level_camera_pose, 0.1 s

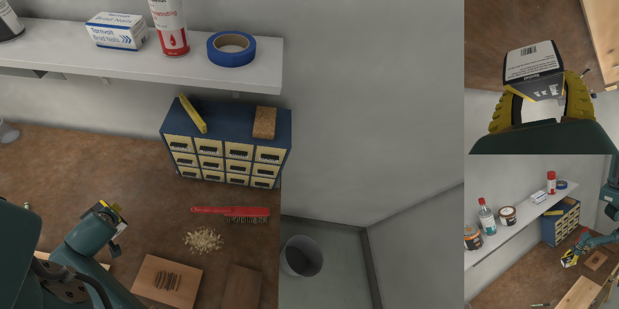R -404 636 185, -47 80 36, -61 0 -79, 70. Base. Camera 1668, 0 83 56, 100 0 0
R399659296453580536439500421070 B500500500

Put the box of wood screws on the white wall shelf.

R397645300455579542432500427060
